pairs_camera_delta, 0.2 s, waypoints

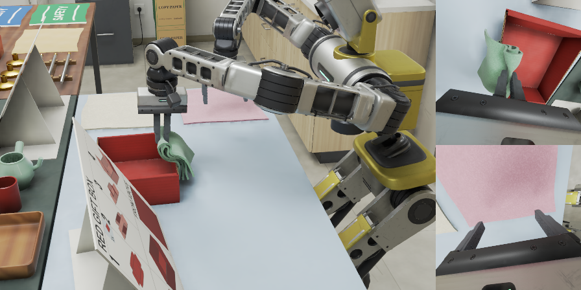R 22 -138 1669, 0 88 48, 99 -7 13, 108. L -132 -17 1346, -5 88 47, -99 3 -16, 9. Base. Camera 739, -1 -88 -48

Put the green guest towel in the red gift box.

R: rotation rx=+0.2 ry=-0.7 rz=+0.0 | L: position x=-25 y=+23 z=+8 rotation rx=+0.6 ry=+0.6 rz=-1.9 grip=-5 | base forward=-1 left=+0 turn_left=+0.0
